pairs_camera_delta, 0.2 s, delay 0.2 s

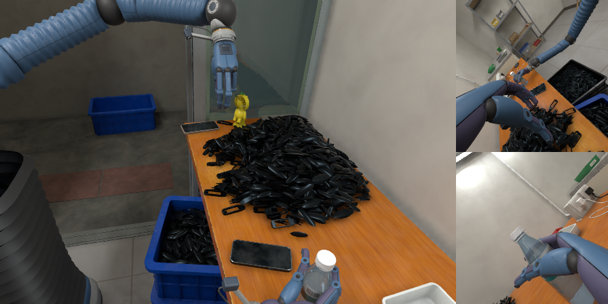R 178 221 577, 54 -56 63, 83 24 -50, 29, tips 15 16 146, 23 65 141, 6 54 142, -11 57 137. L -22 -155 827, -4 83 56, -19 -56 81, 61, tips 15 -4 143, 24 -79 143, 6 -80 143, -9 -31 70. Camera 617, 5 -84 -54

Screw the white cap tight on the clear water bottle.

R: position x=+3 y=+8 z=-3 rotation rx=-0.2 ry=+0.1 rz=+0.2 grip=-15 thumb thumb_x=+3 thumb_y=+26 thumb_z=-1 index index_x=-2 index_y=-17 index_z=-5 middle middle_x=+0 middle_y=-3 middle_z=-1 ring ring_x=+0 ring_y=-1 ring_z=+0 | L: position x=+0 y=+0 z=+0 grip=+1 thumb thumb_x=+0 thumb_y=+0 thumb_z=+0 index index_x=+0 index_y=-1 index_z=+0 middle middle_x=+0 middle_y=-1 middle_z=+0 ring ring_x=+0 ring_y=+0 ring_z=+0
